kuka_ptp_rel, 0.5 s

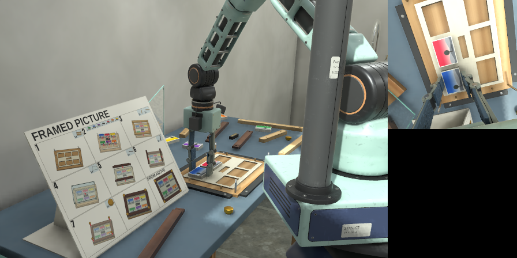R joints -25 47 3 98 -5 35 67, 489 234 35, 1 0 -100, -60 -80 0, 45. Torso joints 385. Base. Camera -696 421 516, 95 -13 -29, -13 -99 2

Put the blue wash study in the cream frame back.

PTP_REL {A1 0.13, A2 0.19, A3 0.10, A4 -0.22, A5 0.08, A6 0.24, A7 -0.16}
GRIP(60.3)
